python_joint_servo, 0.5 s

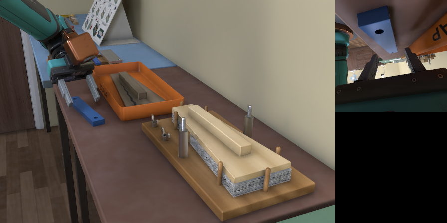R joints -64 20 99 -33 103 143, 440 502 38, 21 -77 -60, 96 27 0, 61. Camera 389 -408 389, 27 88 -40, 96 -29 0
arm.servo_j([-1.114, 0.353, 1.725, -0.579, 1.806, 2.502])
arm.gripper.move(0.061)

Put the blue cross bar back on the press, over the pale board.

arm.servo_j([-1.110, 0.363, 1.751, -0.577, 1.774, 2.520])
